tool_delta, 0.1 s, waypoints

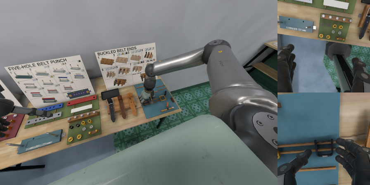R 67 657 389, -1 100 0, -95 -1 -30, 54, tips 0 -37 145, 23 36 146, 0 35 146, -23 35 146. L -443 361 120, 0 100 0, 93 0 37, 126, tips 0 76 145, 23 -74 147, 0 -74 147, -23 -74 147. Base. Head -22 54. Camera 708, 0 81 59, 100 0 0

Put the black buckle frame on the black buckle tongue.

R499501501500500500501t500499500i500500500m500501500r500500500 L500499500500500500500 B500500500 E501500
